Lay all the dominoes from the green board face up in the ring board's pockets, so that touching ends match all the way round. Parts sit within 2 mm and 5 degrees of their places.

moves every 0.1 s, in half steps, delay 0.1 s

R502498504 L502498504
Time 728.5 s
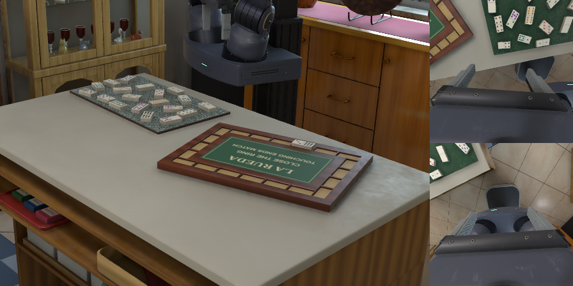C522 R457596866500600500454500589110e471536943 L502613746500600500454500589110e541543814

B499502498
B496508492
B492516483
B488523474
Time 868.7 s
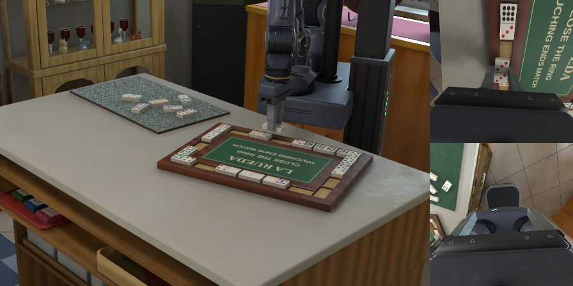C522 R514596828500600500534500594110e580536869 L544660684500600501450500414027e544540732

L515508486498494501500
L508506494
L504502498
hold
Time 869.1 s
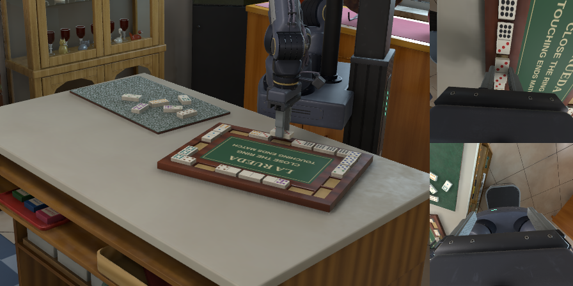C522 R514596828500600500534500594110e580536869 L548662680500600500454500411027e541542728

hold
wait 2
L499500503
hold
hold
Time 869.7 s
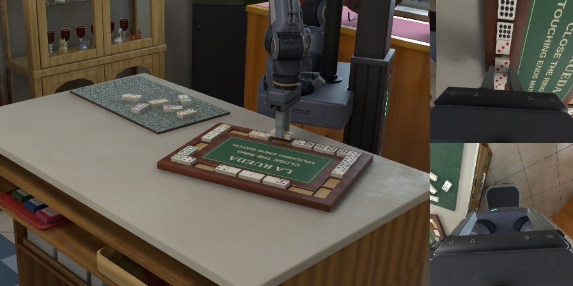C522 R514596828500600500534500594110e580536869 L547662680500600500453500412027e541542728

hold
L501508502
L504518503
L504518503
L501512502
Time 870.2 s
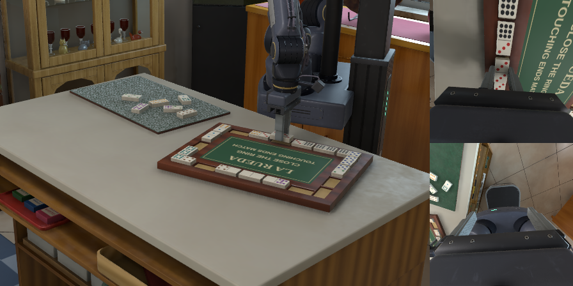C522 R514596828500600500534500594110e580536869 L547665680500600500453500411027e540543726

L501508502
L501506502
hold
L501500502
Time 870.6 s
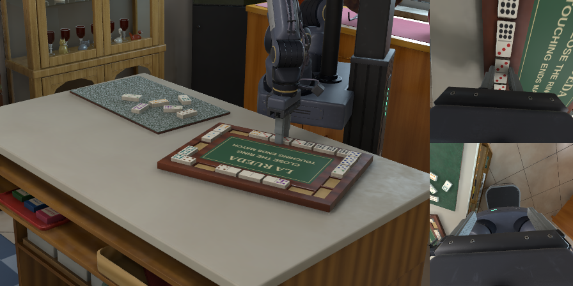C522 R514596828500600500534500594110e580536869 L547667680500600500453500412027e539544724

hold
hold
L501500502500500500510
L501498502
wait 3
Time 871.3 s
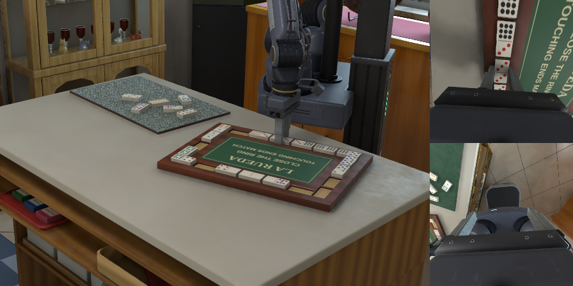C522 R514596828500600500534500594110e580536869 L547667680500600500453500412035e539544724

hold
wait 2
L503484501
L501470502
L495466507500502500500
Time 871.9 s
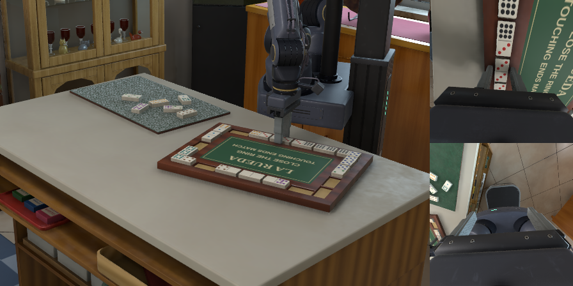C522 R514596828500600500534500594110e580536869 L547665680500600500453500412037e539543725

L487472518500506500500
L474478533500508500500
L464484548500512500500
L450490564500516500500
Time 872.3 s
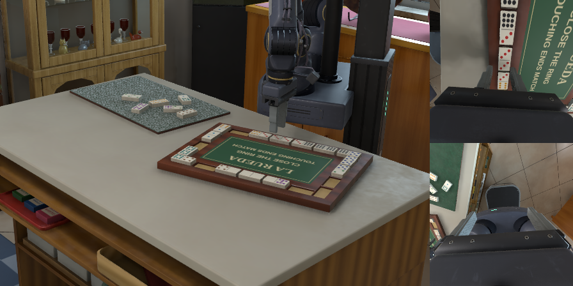C522 R514596828500600500534500594110e580536869 L543660685500600500450500414037e544539732

L437494579500520500500
L430498590501524502500e532490535
L425498595501526502500
L427498594500524500500
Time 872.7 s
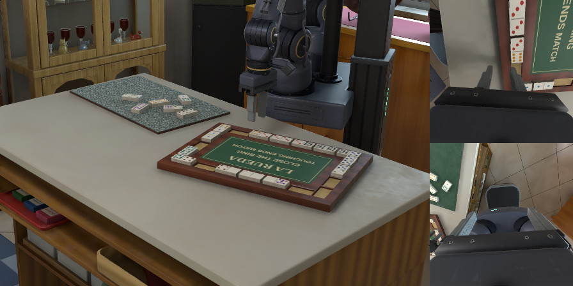C522 R514596828500600500534500594110e580536869 L530659702500600500436500423037e552537740

L425498595500524500500
L422500598503526501500
L422500598503526501500
L425500595503524501500
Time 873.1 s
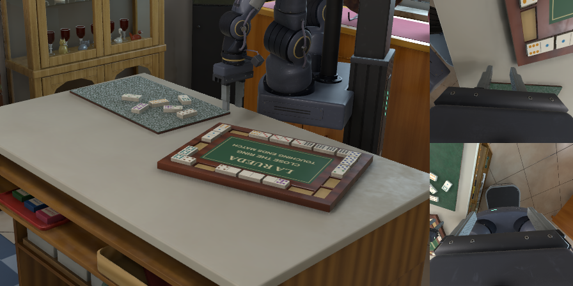C522 R514596828500600500534500594110e580536869 L511659724500600500422500438037e554537740

L426500597501524502500
L422500598501526502500
L423500596503526501500
L430502590502522499500
